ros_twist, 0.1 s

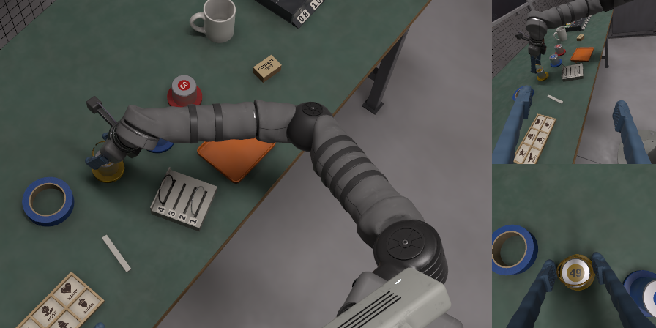R 730 -259 889, 49 2 -87, 4 -100 0, 55. L 379 109 1105, 27 -84 -47, -92 -9 -37, 124. Camera 110 293 2447, 19 -40 -90, -86 -50 4

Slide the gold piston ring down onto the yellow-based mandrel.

right_twist: {linear: {x: -0.002, y: -0.002, z: -0.033}, angular: {x: 0.00, y: 0.00, z: 0.00}}
right_gripper: {position: 0.053}
left_twist: {linear: {x: 0.000, y: 0.000, z: 0.000}, angular: {x: 0.00, y: 0.00, z: 0.00}}
left_gripper: {position: 0.124}
